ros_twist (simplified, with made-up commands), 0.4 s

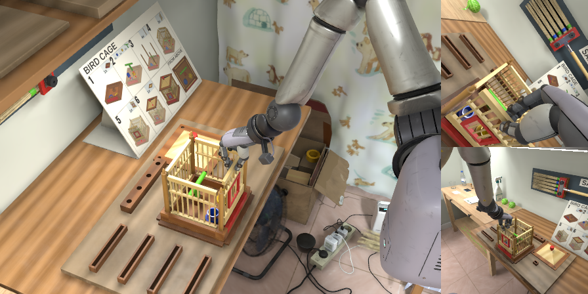R 427 -252 199, 2 -2 -100, 98 -19 3, 3, tips 13 30 104, 19 45 106, 6 45 105, -8 29 55. Base. Camera 278 583 1019, 15 -73 -67, -98 -21 0

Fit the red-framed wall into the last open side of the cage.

twist: {linear: {x: 0.000, y: 0.001, z: -0.023}, angular: {x: 0.00, y: 0.00, z: 0.00}}
gripper: {position: 0.000}
thumb: {thumb_x: 0.000, thumb_y: 0.000, thumb_z: 0.000}
index: {index_x: 0.000, index_y: 0.000, index_z: 0.000}
middle: {middle_x: 0.000, middle_y: 0.000, middle_z: 0.000}
ring: {ring_x: 0.000, ring_y: 0.000, ring_z: 0.000}
cmd_vel: {linear: {x: 0.000, y: 0.000}, angular: {z: 0.000}}
